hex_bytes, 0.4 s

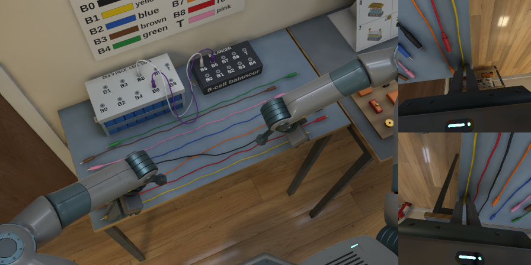R 297 1084 532, 46 87 20, -40 0 92, 9. L -284 1085 281, -46 87 -21, 41 0 -91, 9. Base. Camera 1101, -2 89 45, 100 3 0

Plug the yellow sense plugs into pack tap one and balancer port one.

7D280877E80086C863FF97D27FB7748288747A7FF9800800800
